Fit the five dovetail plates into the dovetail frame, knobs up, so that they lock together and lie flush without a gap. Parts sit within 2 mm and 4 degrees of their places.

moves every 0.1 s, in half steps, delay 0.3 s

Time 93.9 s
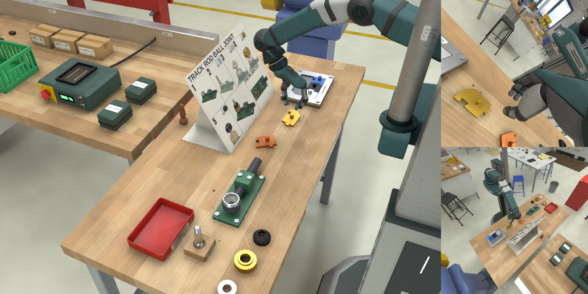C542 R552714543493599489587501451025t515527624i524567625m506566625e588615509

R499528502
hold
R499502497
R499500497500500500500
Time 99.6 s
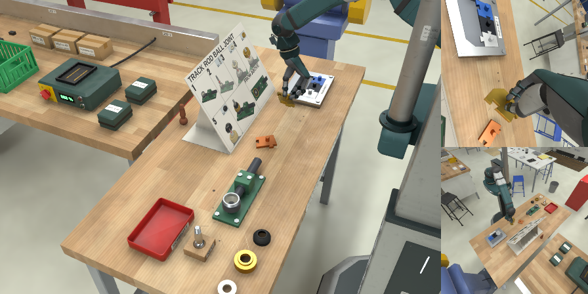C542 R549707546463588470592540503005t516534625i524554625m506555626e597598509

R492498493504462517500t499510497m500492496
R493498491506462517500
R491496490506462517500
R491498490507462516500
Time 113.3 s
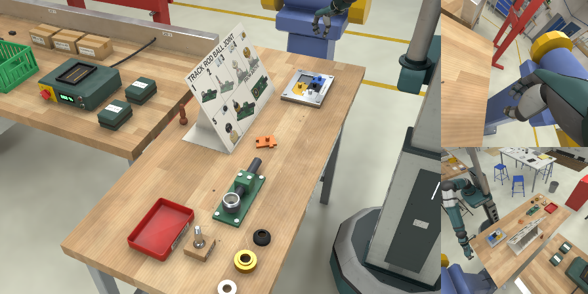C542 R599712664501600501447500585025t515527624i524567626m507567625e648596589

B484500500
B478500500
B472500500
B466500500
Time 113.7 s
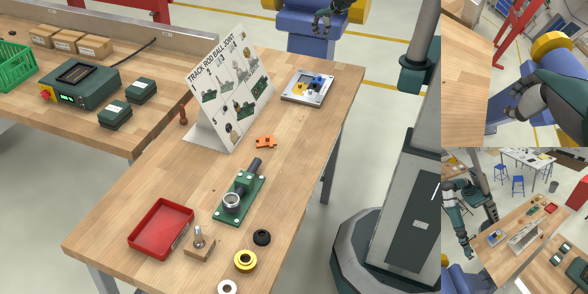C542 R598712663501600501447500585025t515527624i524567626m507567625e647596588

R501498498 B460500500
B455500500
B450500500
B445500500
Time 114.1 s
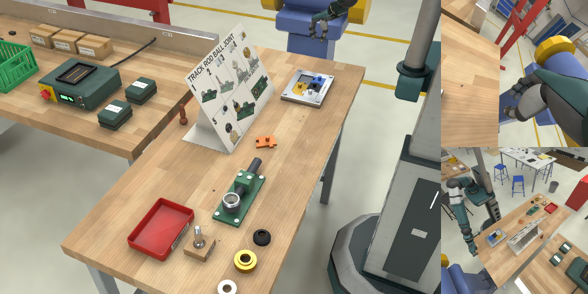C542 R593712653501600501447500585025t515527624i524567626m507567625e642596578

B440500500
B436500500
B433500500
B431500500
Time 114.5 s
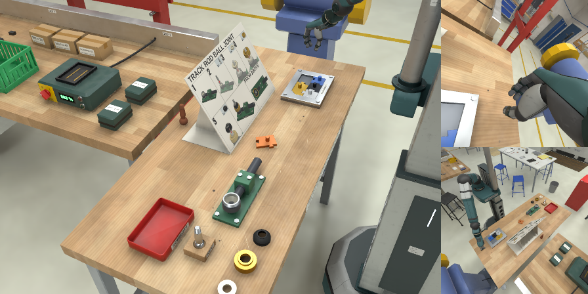C542 R584712634501600501447500585025t515527624i524567626m507567625e633595559

B428500500
B427500500
B425500500
B425500500
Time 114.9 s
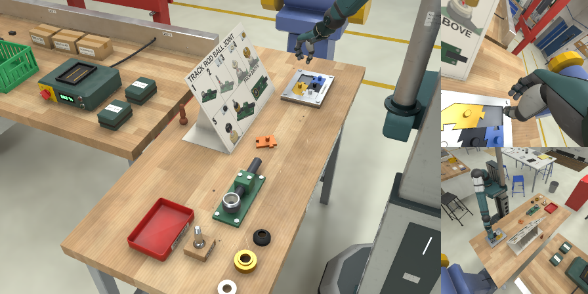C542 R571712609501600501447500585025t515527624i524567626m507567625e621595534

B425500500
B425500500
B426500500
B428500500
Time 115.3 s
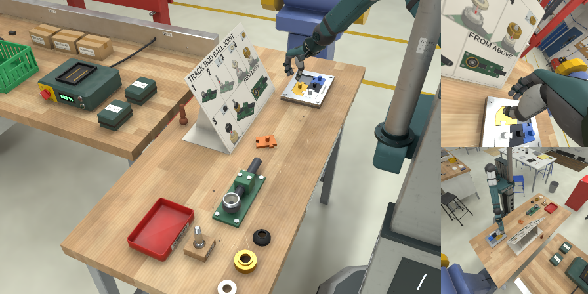C542 R557712580501600501447500585025t515527624i524567626m507567625e607595506

B431500500
B433500500
B436500500
B440500500
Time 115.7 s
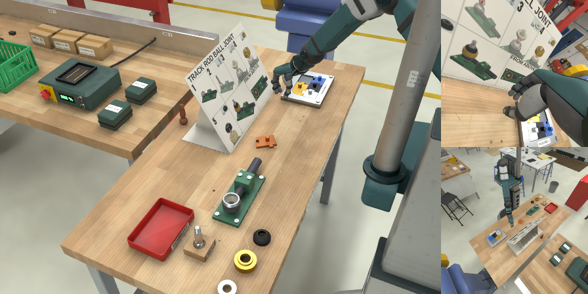C542 R543712552501600501447500585025t515527624i524567626m507567625e593595478

B445500500
B450500500
B454500500
B459500500
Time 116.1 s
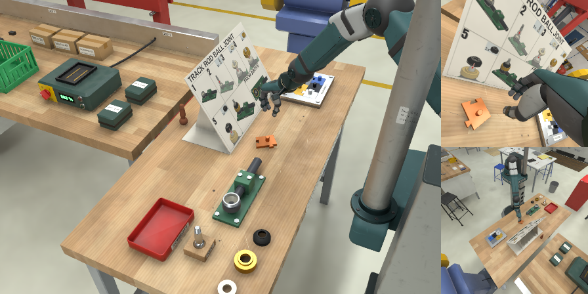C542 R531712528501600501447500585025t515527624i524567626m507567625e580595453

B465500500
B472500500
B478500500
B484500500
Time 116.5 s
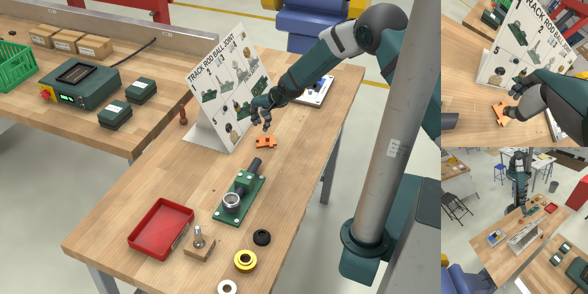C542 R522712510501600501447500585025t515527624i524567626m507567625e572595435

B491500500
hold
hold
hold
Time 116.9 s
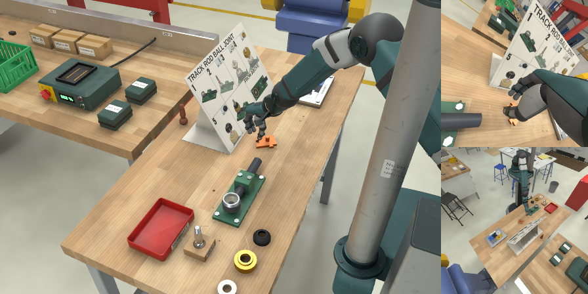C542 R517712501501600501447500585025t515527624i524567626m507567625e567595426

hold
R518516531500506500500
R534532565499512502500
R544542580499514502500
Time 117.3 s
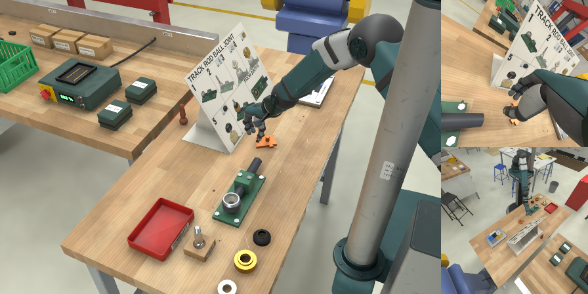C542 R517712501501600501447500585025t515527624i524567626m507567625e567595426

R544538573499514502500
R536532555500510500500
R526528538500506500500
R515524521502504501500
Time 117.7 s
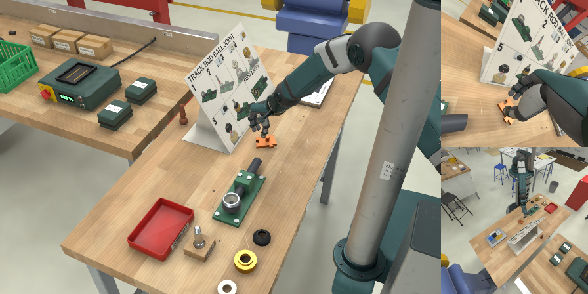C542 R523717511500600500453500588025t515527624i524567626m507567625e569603432

R507518509
hold
hold
hold
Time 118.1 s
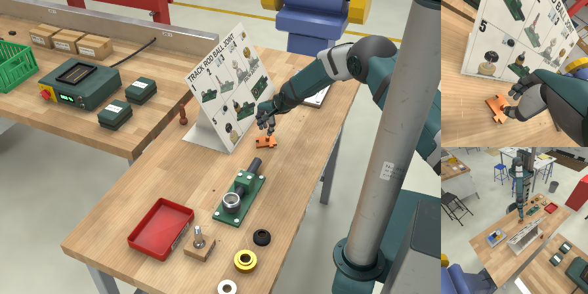C542 R528724520500600500458500591025t515527624i524567626m507567625e571612436

R502500501
hold
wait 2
R502512501
R503526503
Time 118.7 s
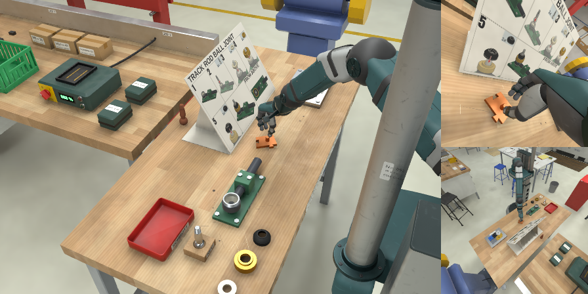C542 R529725520500600500458500591025t515527624i524567626m507567625e571613437

R503532503
R501530503t500505500i500494500m500495500
R502524501
R500518500t500505500i500494500
